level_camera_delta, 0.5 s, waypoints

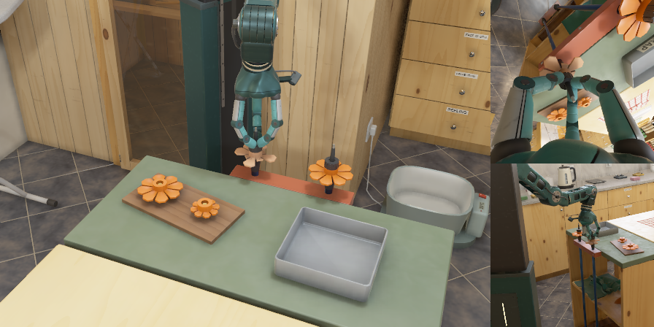R 30 612 966, 2 95 -32, 1 -32 -95, 13, tips 0 -24 151, 5 3 149, -12 7 150. Base. Camera 1576, 0 57 82, 100 -1 0

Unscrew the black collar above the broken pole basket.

R490503509502376504526t500539474i464479458m539478459 B500500500
